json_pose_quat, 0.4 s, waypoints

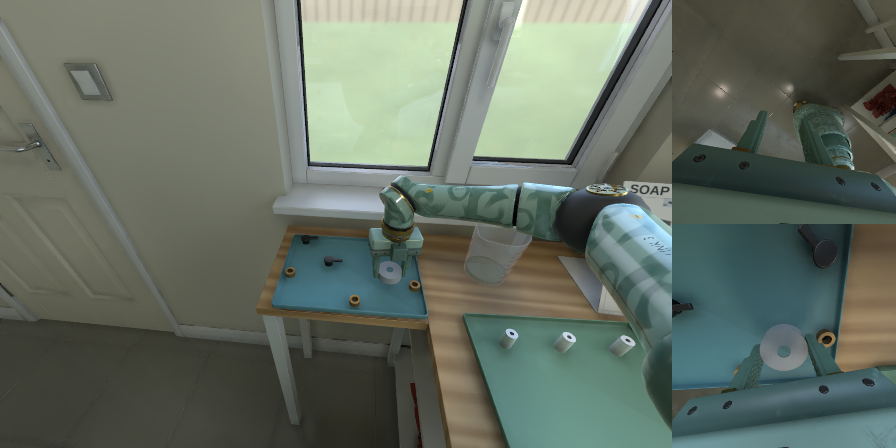R 544 -348 50, 0 0 -100, -35 -94 0, 58. L 401 403 227, 0 1 -100, -1 -100 -1, 46. Base. Head -24 37. Camera 167 -35 553, 73 -33 -60, -41 -91 0
{"right": {"position": [0.544, -0.348, 0.050], "rotation": [0.001, -0.984, 0.179, 0.000], "gripper": 0.058}, "left": {"position": [0.401, 0.403, 0.227], "rotation": [0.003, -1.000, 0.003, -0.002], "gripper": 0.046}, "base": [0.000, 0.000, 0.000], "head": [-0.421, 0.648]}

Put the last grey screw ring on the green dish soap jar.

{"right": {"position": [0.557, -0.403, 0.111], "rotation": [0.002, -0.987, -0.161, 0.000], "gripper": 0.048}, "head": [-0.420, 0.648]}
